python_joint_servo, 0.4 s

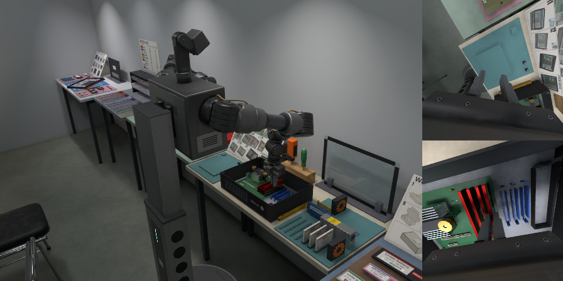R joints 73 10 -115 86 -61 -14 -15, 459 -93 64, -1 0 -100, 3 -100 0, 5. L joints 101 59 -123 130 -68 -11 -150, 372 375 232, 0 0 -100, 80 -61 0, 33. Torso joints 879. Base. Camera -601 -1277 1054, 46 78 -42, 84 -53 -7
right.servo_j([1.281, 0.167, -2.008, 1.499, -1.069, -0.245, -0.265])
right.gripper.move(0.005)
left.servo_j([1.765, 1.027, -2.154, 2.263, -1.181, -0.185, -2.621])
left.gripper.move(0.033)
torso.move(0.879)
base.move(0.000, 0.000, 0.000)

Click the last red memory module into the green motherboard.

right.servo_j([1.273, 0.168, -2.012, 1.494, -1.060, -0.258, -0.271])
right.gripper.move(0.000)
